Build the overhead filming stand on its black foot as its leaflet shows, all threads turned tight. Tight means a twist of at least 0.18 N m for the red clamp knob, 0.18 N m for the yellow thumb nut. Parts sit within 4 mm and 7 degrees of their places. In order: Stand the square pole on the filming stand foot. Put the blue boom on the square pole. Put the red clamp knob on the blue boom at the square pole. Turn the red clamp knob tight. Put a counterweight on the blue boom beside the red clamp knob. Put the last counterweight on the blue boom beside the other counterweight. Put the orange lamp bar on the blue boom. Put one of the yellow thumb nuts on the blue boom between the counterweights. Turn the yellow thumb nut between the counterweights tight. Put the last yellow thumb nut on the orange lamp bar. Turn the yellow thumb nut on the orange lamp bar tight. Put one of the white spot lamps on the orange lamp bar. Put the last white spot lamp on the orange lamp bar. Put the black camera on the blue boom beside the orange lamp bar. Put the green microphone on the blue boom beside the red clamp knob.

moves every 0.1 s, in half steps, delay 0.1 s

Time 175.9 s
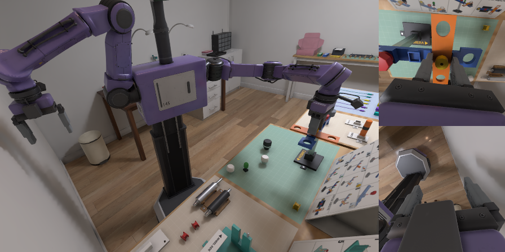C532 R380571364500600500412500452094e439492418 L614607394499600500427499432039e596568474

L500500502502358500500
L500500500502358500500
L500498500502360502500e502482500
L500498500500360502500
L500498500500358502500e500490502
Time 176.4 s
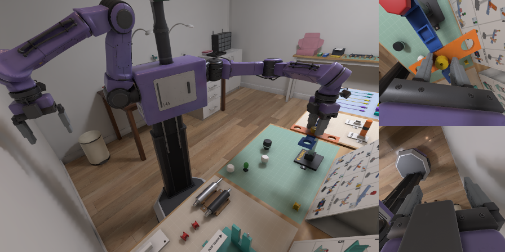C532 R380571364500600500412500452094e439492418 L614607394499600499516500401039e597564475

L500498500502358500500
L500500500502358500500
L500500500502358500500e500486502
L500500500500358500500
L500500502500358502500
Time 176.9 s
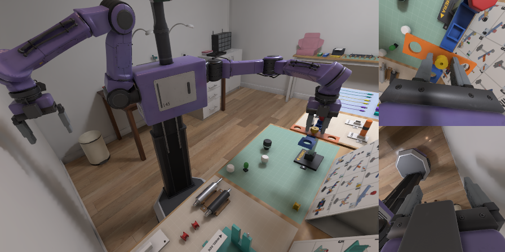C532 R380571364500600500412500452094e440493418 L614607394499600499591500458039e597561476

L500500500500358502500e500486502
L500500500502358502500
L500500500502358502500
L500500500502358502500e500490498
L500498500502360500500
